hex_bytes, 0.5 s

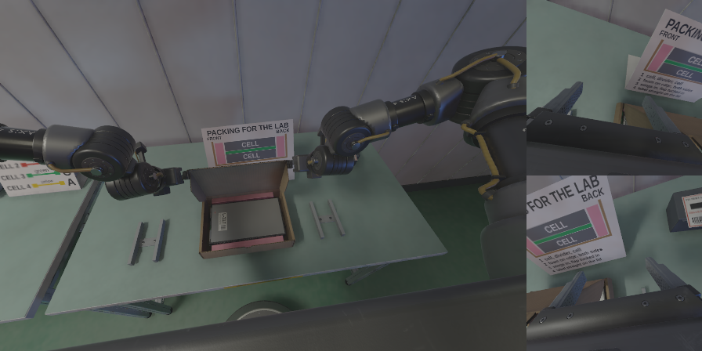R 131 495 448, -15 76 63, 99 6 15, 106. L -283 495 391, -3 76 65, 99 -7 13, 107. Camera 703, 0 78 63, 100 0 0

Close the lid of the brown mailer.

7E58067EA8008008000007EE8007FC7F37E97FA000
